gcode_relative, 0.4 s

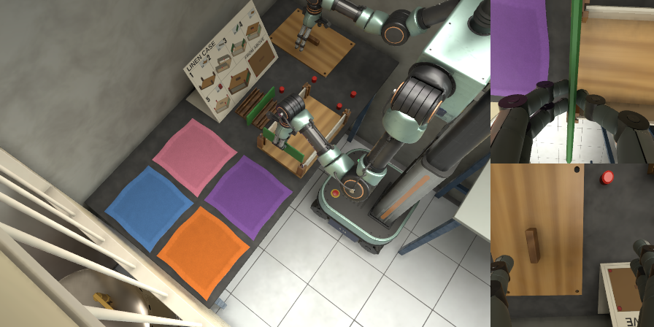R 584 -123 964, 0 0 -100, 0 100 0, 126, tips 0 -75 146, 12 74 147, -12 74 147. L 377 346 983, 0 6 -100, -2 -100 -6, 2, tips 0 10 145, 12 -9 146, -12 -9 146. Base. Camera 62 920 2368, 25 -28 -93, -79 -62 -2

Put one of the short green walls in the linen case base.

T2 G91 G1 X0.5 Y0.2 Z-9.1 A0.0 B0.0 C0.0 S0.0
T2 M100 (thumb) 0.0 1.3 1.0
T2 M100 (middle) 0.0 1.2 -0.4
